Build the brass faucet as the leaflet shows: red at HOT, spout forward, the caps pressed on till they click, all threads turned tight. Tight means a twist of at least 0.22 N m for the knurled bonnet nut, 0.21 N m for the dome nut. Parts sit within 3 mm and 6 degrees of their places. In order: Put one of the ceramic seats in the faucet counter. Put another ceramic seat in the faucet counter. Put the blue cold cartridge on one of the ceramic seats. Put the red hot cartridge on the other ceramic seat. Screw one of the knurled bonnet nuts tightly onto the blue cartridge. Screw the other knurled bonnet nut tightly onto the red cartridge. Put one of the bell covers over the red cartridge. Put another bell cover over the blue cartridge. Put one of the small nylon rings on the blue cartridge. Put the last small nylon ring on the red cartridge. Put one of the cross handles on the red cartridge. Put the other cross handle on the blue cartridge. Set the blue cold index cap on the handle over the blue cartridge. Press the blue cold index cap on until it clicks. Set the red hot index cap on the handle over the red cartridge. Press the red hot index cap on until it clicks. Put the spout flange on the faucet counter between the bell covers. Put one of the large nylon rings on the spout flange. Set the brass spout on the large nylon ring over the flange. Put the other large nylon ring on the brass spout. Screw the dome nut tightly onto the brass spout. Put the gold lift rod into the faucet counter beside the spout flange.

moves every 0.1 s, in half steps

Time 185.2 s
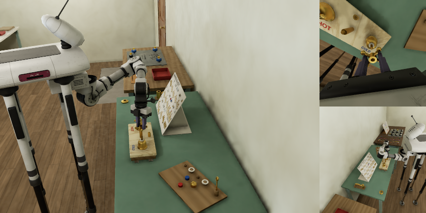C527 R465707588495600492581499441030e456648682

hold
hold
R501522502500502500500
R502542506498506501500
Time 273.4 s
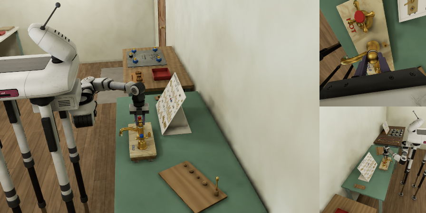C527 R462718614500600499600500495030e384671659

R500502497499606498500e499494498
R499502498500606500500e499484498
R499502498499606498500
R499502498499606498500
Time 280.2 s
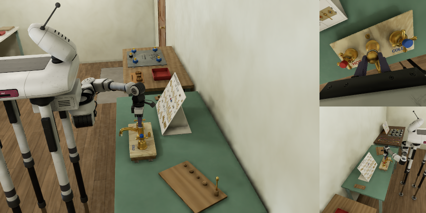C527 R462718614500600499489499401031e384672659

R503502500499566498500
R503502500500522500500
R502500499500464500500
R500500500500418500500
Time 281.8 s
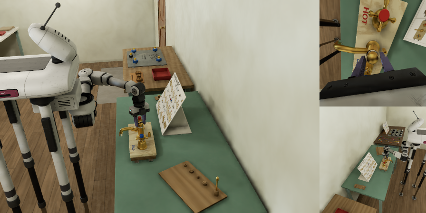C527 R462718614500600499577500563041e382657657

R500498500500392500500
R500500500500394500500
R500500500500394500500
R500500500500394500500
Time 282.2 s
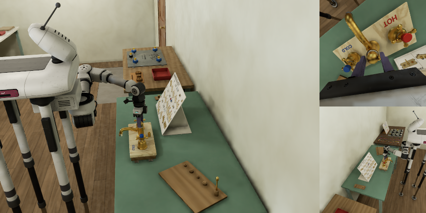C527 R462718614500600499509501600041e382649655

R500500500500394500500
R500500500500394500500e497498500
R500500500500394500500e498510504
R500500500500394500477e500500500
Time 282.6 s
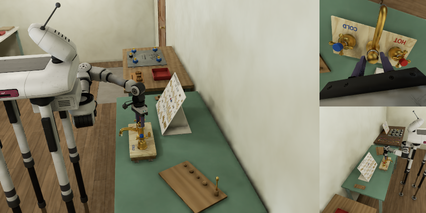C527 R462718614500600499436501577041e382647654

R500500500500392500500e503506500
R500500500500400500500
R500500500500438500500
R500500500500476500500
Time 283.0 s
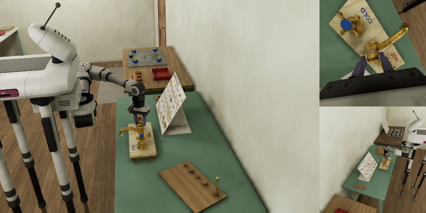C527 R462718614501600499404501529033e382646653

R500500500500496500500
hold
hold
hold
R500500500500544500500
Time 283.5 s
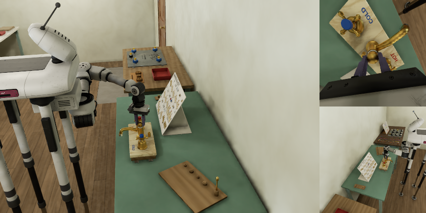C527 R462718614501600499405501532031e382646653

R500500500500588500500e501536512
R500500500500604500500
R500500500500604500500
R500500500500606500500
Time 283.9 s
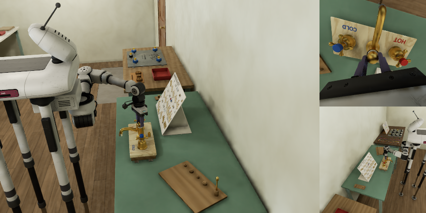C527 R462718614500600499454501589031e382653656

R500500500500606500500
R500500500499606498500
R500500500499606498500
R500500500500606500500
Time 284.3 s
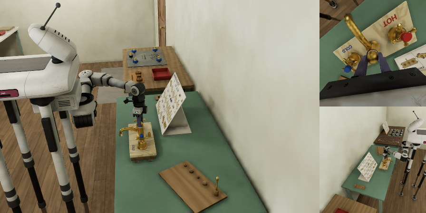C527 R462718614500600499521501598031e382659657

R500500500500606500500
R500500500499606498500
R500500500499606498500
R500500500500606500500
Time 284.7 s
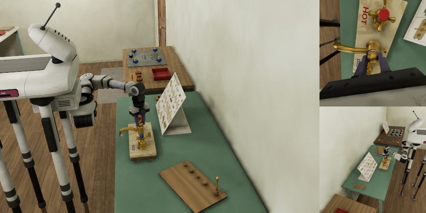C527 R462718614501600499589500546031e383665658

R500500500500606500500
R500500500500606500500
R501500502500606500500
R501500502499606498500e506532501
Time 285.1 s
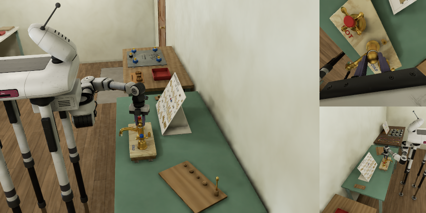C527 R462718614500600499598499479031e384670659

R500500500499604498500
R500500500500604500500e498498501
R501500502500606500500e497480500
R501500502499606498500
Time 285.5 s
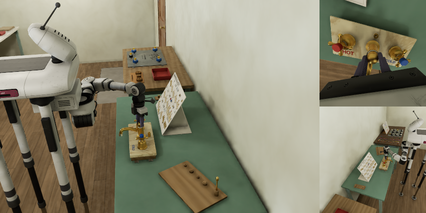C527 R462718614500600499547499412031e384671659

R501500502499606498500
R500500500499606498500
R500500500499600498510
R500500500499566498500
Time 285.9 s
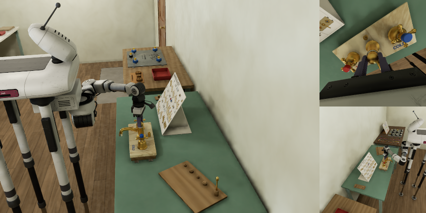C527 R462718614500600499476499403031e385674659

R500500500500522500500
R500500500500464500500
R500500500500418500500
R500500500500398500500
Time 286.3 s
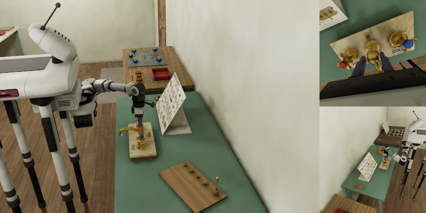C527 R462718614500600499510499400041e385673659

R500500500500394500500
R500500500500392500500
R500500500500392500500
R502500499500394500500
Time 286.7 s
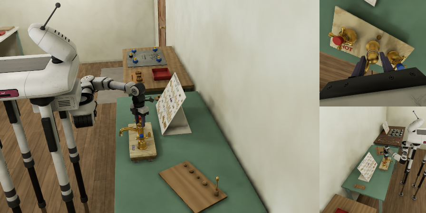C527 R462718614500600499578499437041e384668658

R500500500500394500500
R500500500500394500500
R500500500500394500500
R500500500500394500500
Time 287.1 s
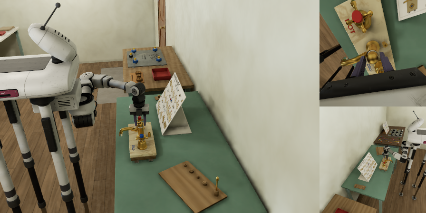C527 R462719614500600499599500511041e383663658

R500500500500394500500
R500500500500392500500
R500500500500392500500
R500500500500394500500
